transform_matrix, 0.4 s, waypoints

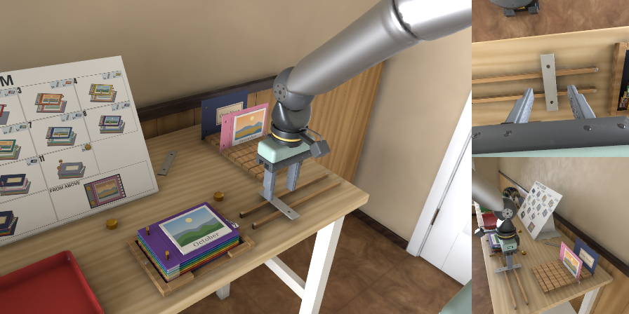R 487 193 53, 0 0 -100, 1 100 0, 52. Camera 51 685 536, 65 -54 -53, -61 -79 6
matrix: -1.000 0.014 -0.001 0.487 0.014 1.000 0.005 0.193 0.002 0.005 -1.000 0.053; gripper: 0.052

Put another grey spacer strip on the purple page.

matrix: -1.000 0.008 0.004 0.487 0.008 1.000 -0.003 0.193 -0.004 -0.003 -1.000 0.024; gripper: 0.030
